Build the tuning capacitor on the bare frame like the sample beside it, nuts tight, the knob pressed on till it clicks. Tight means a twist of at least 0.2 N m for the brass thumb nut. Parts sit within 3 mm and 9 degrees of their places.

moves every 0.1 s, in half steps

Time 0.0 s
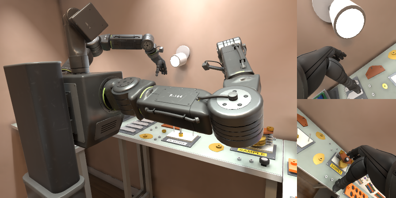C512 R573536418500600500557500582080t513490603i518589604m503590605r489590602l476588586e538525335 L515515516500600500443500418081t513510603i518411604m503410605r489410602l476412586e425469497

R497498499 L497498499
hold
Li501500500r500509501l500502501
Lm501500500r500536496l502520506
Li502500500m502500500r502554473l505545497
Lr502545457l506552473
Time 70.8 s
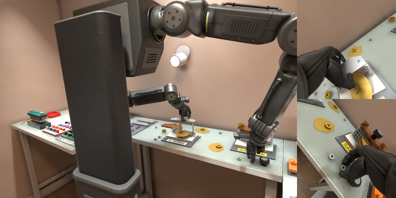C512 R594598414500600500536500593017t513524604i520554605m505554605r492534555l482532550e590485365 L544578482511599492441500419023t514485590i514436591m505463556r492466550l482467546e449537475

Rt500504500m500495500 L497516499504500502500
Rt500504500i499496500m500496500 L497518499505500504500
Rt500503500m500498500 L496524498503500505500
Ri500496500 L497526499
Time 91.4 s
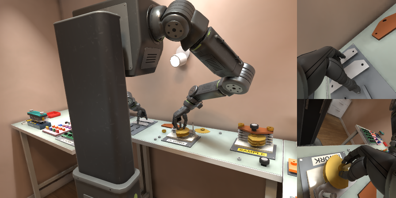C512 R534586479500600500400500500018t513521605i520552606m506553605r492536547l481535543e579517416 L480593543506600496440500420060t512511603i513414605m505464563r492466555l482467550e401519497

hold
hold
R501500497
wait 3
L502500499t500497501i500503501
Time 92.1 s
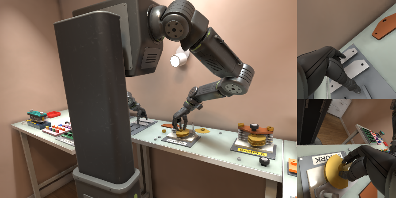C512 R534587479500600500400500500018t513521605i520552606m506553605r492536547l481535543e579518416 L480593543506600495440500420060t512511603i513414605m505464563r492466555l482467550e401519497

Rt502513497i498489496m500497499 L503502498500498500500t500492501i500508496
Lt500489498i500512491
Rt502512497i498490496m500498499 Lt500489493i500511488
Ri498490497 Lt500489488
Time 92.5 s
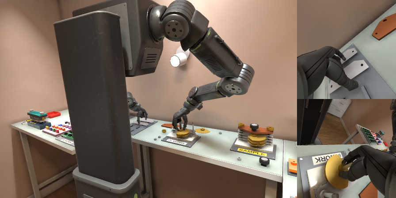C512 R534587479500600500400500500018t513521605i520552606m506553605r492536547l481535543e579518416 L481594543507600495441500419041t512499602i513427597m505464563r492466555l482467550e402519497

Rt501509498i499493498 Lt500492490i500503494
R499498498t500503500i500497500m500499500
R499494498t500499500i500500499m500501500 L499500498t500499500i500502499m500500499
R499482498t500499500i500501500 L498508501t500496500i500505499m500500498r500500499l500500499
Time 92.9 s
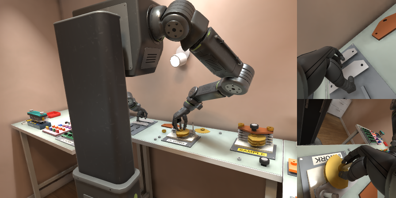C512 R534587479500600500400500500020t513520605i520553606m506553605r492536547l481535543e579518416 L481594543507600495441500419032t513492593i513430592m505464563r492466555l482467550e402519497

R501466497t500498500i500502500m500502500 L496516500t500499498i500501500m501500500r500500501l500500501
R501440497t500498500i500502500m500503500 L497524499i500499499
R501424497t500495500i500507500m500507500r500499501l500500501 L499528498m500500501r500500501
R507424489500504500500i500509500m500507500 L499526498
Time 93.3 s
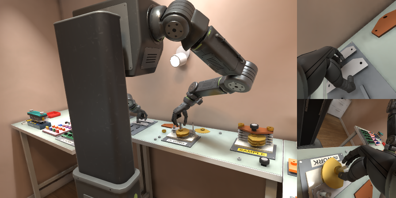C512 R534579479500600500400500500026t512517605i520556606m506557605r492536547l481535543e581515415 L481597543507600495441500419030t513490591i513431591m506464563r492466556l482467550e403521496

R517440475500508500500t500498500i500507500r500499504l501498504 L499520498
R541468448500520500500r500499503l501498505 L499512498
R561496424500530500500t500504500i500497500m500499500r500499507l501498506 Lt500498500i500503501
R579518404498544501500t501508499i499494499m499497499r500499505 L502502496t501495500i501505501
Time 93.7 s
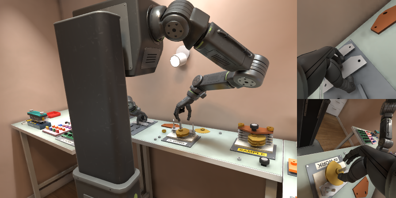C512 R540572472500600500400500509033t512516605i520562606m506562605r492534551l482533548e587510405 L480600544507600495441500419030t513490591i513431591m505464563r492466556l482467551e404522495

R588532391498552501500t500504500i500497500m500497500r500499504e532444369 L504498495
R593540385500560500500m500498500e525432371 Lt501495500i501505500
R593544385500562500500i500501500 L501498497i500505500
R593544385500564500500 Lt500501499i500502499
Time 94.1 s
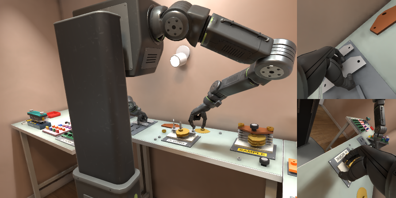C512 R554578454500600500408500540026t513520605i520559606m506559605r492533555l482533550e592500384 L481600543507600496441500419023t514486591i514436592m505464563r492466556l482467551e405522495

R594544387500564500500 Lt499498499i500503498m500500498r500500498l501500498
R594544387499564498500 Lt500497499i501503498m500500497
R594544387499562498500 Lt500496499i500503499r500500497
R591544389499556498500 Lm500500497l500500498
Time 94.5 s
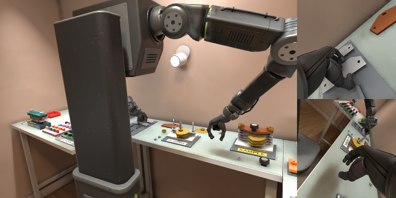C512 R570585436499600500428499570026t513520605i520559605m506559605r492533555l482533550e592489370 L481600543506600495441500419023t513486590i514437591m505463560r492466554l482467549e405522495

R586540397499548498500 Lt500496499i500505499m500500497r500500498l500500498
R570532416499536498500 Lt500495499i501506499r500500498l500500498
R551524438501524497500 Lt500494499i501507499m500500497r500500498l500500498
R527514464
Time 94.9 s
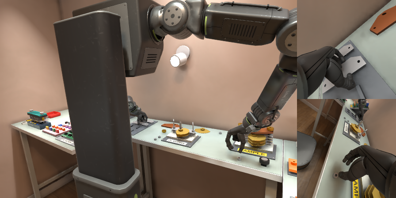C512 R583591421499600500446500584026t513520605i520559605m506559605r492533555l482533550e590485365 L481600543506600496441500419023t513485591i514437591m505463557r492467551l482467546e405522495

R511506484 Lm500500498r500500498l501499498
Lm500500498r500500498
R499498498
Lm500499498r500499498l500500498
hold
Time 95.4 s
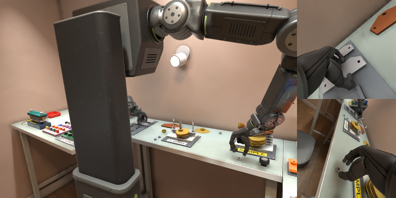C512 R584592419500600500448500585026t513520605i520559605m506559605r492533555l482533550e590485364 L481600543506600496441500419023t513486591i514437591m505463553r492466549l482466544e405522495

hold
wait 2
R496498500 Lr499499499l500499500
hold
hold
